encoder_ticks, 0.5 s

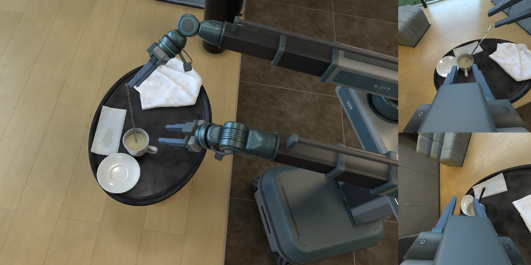R joints 27 130 143 48 -59 6, 830 -395 901, 75 33 -58, -36 -52 -77, 40. L joints -26 102 128 13 -41 -17, 766 -212 886, 62 -46 -64, -60 -80 0, 36. Torso joints 551. Camera 850 186 1745, -19 -40 -90, -97 23 10
2352,130,143,2590,1379,2114,40,1757,102,128,2194,1580,1855,36,551

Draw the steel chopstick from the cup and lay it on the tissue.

2355,129,142,2605,1384,2105,40,1758,101,127,2196,1583,1853,36,493
